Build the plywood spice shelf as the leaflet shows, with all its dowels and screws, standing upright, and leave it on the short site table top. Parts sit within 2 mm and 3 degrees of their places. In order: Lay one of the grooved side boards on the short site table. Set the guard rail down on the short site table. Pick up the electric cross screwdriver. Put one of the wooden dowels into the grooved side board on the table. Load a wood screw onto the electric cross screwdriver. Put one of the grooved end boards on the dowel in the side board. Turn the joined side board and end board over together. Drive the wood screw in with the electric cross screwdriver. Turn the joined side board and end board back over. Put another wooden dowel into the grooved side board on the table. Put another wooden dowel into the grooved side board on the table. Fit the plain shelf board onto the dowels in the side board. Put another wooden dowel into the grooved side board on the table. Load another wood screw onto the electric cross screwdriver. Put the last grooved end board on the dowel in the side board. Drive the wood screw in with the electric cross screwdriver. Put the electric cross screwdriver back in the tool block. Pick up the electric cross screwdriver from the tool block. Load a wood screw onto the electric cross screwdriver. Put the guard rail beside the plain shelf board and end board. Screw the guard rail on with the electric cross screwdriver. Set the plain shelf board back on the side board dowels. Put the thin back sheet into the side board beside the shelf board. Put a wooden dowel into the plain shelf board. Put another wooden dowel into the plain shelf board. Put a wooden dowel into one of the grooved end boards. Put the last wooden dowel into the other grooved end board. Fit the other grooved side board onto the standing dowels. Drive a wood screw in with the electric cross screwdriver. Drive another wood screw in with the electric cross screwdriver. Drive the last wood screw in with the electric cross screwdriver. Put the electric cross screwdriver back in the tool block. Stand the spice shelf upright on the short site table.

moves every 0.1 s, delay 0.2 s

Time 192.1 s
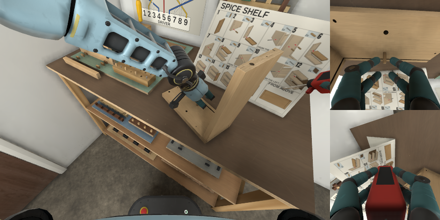C552 R600549311500576564436549441029t519478629i519524630m481526630r481475630e626562231 L533589337547582534441500581019t518517631i519482631m481484631r481516631e453501283 E500552

L494492506504501494500
L493499508505501493500
L494504507504500494500
L496506504503500496500
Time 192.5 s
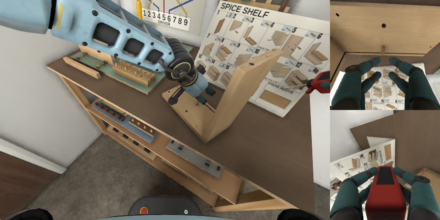C552 R600549311500576565436549441029t519478629i519524630m481526630r481475630e626562231 L532584338550579536442500581018t518517631i519483631m481484631r481516631e450500282 E500552

R499499498 L498508501
L499509499
L499510499
L499512499
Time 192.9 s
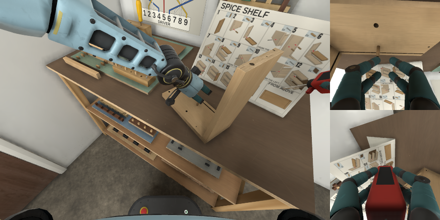C552 R600549311500576564436549441029t519478629i519524630m481526630r481475630e626562230 L531585340554575538442500582018t518517631i519483631m481484631r481516631e450500282 E500552

L498513500
L498513500
L498512500
L498511500i500499502
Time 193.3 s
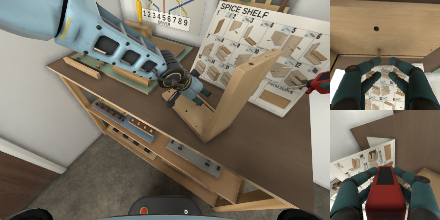C552 R600549311500576565436549441029t519478629i519524630m481526630r481475630e626563231 L531588340555574539442500581016t518517631i519484630m481484631r481516631e451501283 E500552

Li500498503
hold
Li500497503
Li500497503
Li500496503
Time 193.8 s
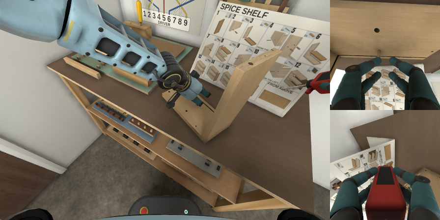C552 R600549311500576565436549441029t519478629i519524630m481526630r481475630e626563231 L531589340555574538442501581015t518517631i519485630m481484631r481516631e451501284 E500552

hold
L498508501i500496504
L497503501i500495504
L494495503502501502500i500498502
L489483507502502502500i500498501
L480473512501503502500
L466473519500506502500i500502499
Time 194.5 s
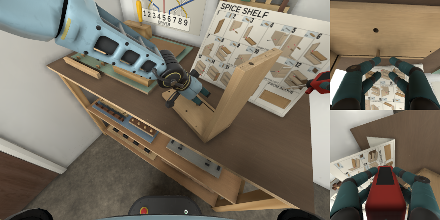C552 R600549311500576565436549441029t519478629i519524630m481526630r481475630e626562231 L530588340555575538442501582018t518517631i519483632m481484631r481516631e450501284 E500552

L453482526499509503500i500502499
L445490532499510503500i500502499
L442494534498510504500
L442494534498510504500
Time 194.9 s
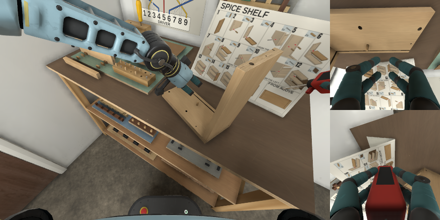C552 R600549311499576565436549441029t519478629i519524630m481526630r481475630e626562231 L521580346555576535447499585018t518517631i519482632m481484631r481516631e434504287 E500552

L442494533498511504500
L442494533498511503500
L443494534498511503500
L443493534498510504500
